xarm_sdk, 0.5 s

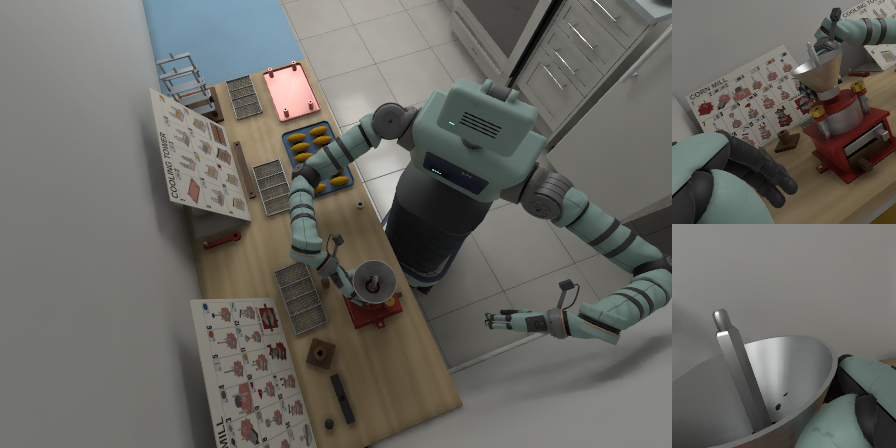R 546 -27 163, -54 69 -49, 78 62 2, 43, tips 13 10 105, 18 67 105, 4 63 105. L 441 269 180, -6 -42 -91, -75 62 -24, 33, tips 13 -16 104, 18 -62 105, 3 -62 105. Base. Camera 743 21 1047, -31 -24 -92, -55 83 -3
right.set_servo_cartesian([546.2, -26.8, 163.4, 178.0, -60.7, 130.4])
right.set_gripper_position(452)
right.move_thumb(12.6, 9.7, 104.6)
right.move_index(17.8, 66.9, 105.3)
right.move_middle(3.5, 63.4, 105.1)
left.set_servo_cartesian([440.6, 268.9, 180.0, -165.3, -20.4, -135.0])
left.set_gripper_position(348)
left.move_thumb(13.1, -16.3, 104.3)
left.move_index(17.9, -61.9, 105.2)
left.move_middle(3.1, -62.0, 105.2)
base.move(0.0, 0.0, 0.0)

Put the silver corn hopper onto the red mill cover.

right.set_servo_cartesian([546.4, -26.9, 158.0, 178.0, -60.6, 130.4])
right.set_gripper_position(295)
right.move_thumb(14.3, 32.7, 100.5)
right.move_index(17.7, 52.5, 103.2)
right.move_middle(3.6, 54.7, 103.1)
left.set_servo_cartesian([440.5, 268.8, 180.1, -165.3, -20.5, -135.0])
left.set_gripper_position(347)
left.move_thumb(13.2, -16.1, 104.4)
left.move_index(18.0, -61.8, 105.2)
left.move_middle(3.5, -62.4, 105.1)
